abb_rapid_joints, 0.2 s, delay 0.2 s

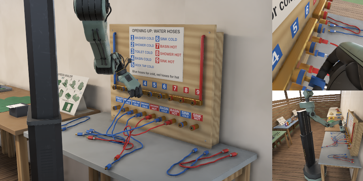R joints -71 44 50 -30 -96 143, 418 608 232, 25 40 -88, 42 -87 -27, 4, tips 22 38 128, 24 69 131, 8 54 76, -14 52 67. Torso joints 825. Base. Camera -116 -1353 683, 26 95 -20, 96 -26 -1
MoveAbsJ [-71.0,44.2,49.6,-30.0,-95.9,143.2], vmax, fine, tool0;
g_MoveTo 4.0;
Set_thumb [21.7,38.4,128.4];
Set_index [24.2,69.0,131.1];
Set_middle [8.1,53.9,75.5];
Set_ring [-13.6,51.7,67.3];
Set_torso [825.4];
Set_base [0.0,0.0,0.0];

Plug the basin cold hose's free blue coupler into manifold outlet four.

MoveAbsJ [-69.6,49.1,42.1,-26.4,-96.9,141.3], vmax, fine, tool0;
g_MoveTo 0.0;
Set_thumb [26.2,62.9,115.0];
Set_index [29.3,46.1,115.9];
Set_middle [8.1,53.7,75.8];
Set_ring [-13.7,51.5,67.6];
